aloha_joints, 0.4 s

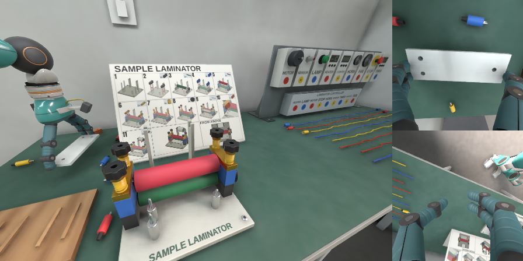R joints 118 98 -108 114 107 -80 -101, 383 -384 231, 1 1 -100, -71 70 0, 34, tips 0 -26 145, 12 25 147, -12 25 147. L joints 72 64 -70 76 -93 77 -143, 533 363 51, 1 1 -100, -98 -18 -1, 126, tips 0 86 139, 12 -84 140, -12 -84 140. Torso joints 480. Base. Head 0 26. Camera 200 0 266, 90 0 -44, 0 -100 0
[1.253, 1.123, -1.226, 1.325, -1.617, 1.341, -2.489, 1.00, 0.000, 0.086, 0.139, 0.012, -0.084, 0.140, -0.012, -0.084, 0.140, 2.058, 1.716, -1.888, 1.991, 1.871, -1.388, -1.770, 0.27, 0.000, -0.026, 0.145, 0.012, 0.025, 0.147, -0.012, 0.025, 0.147, 0.480, 0.000, 0.000, 0.000, -0.001, 0.451]

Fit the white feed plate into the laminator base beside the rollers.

[1.257, 1.124, -1.225, 1.326, -1.614, 1.347, -2.489, 1.00, 0.000, 0.067, 0.147, 0.012, -0.069, 0.147, -0.012, -0.070, 0.146, 2.057, 1.716, -1.888, 1.991, 1.871, -1.387, -1.770, 0.27, 0.000, -0.026, 0.145, 0.012, 0.025, 0.147, -0.012, 0.025, 0.147, 0.480, 0.000, 0.000, 0.000, -0.002, 0.451]
